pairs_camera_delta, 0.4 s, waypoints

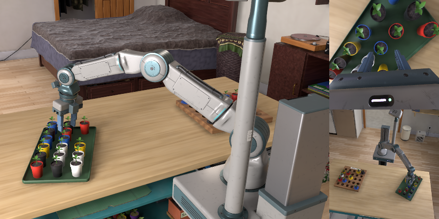R -386 64 1511, -16 86 48, 60 -30 74, 52. Base. Camera 779, 3 -92 -40

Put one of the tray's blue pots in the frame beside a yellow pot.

position x=-12 y=+8 z=-3 rotation rx=+0.0 ry=-1.1 rz=+0.0
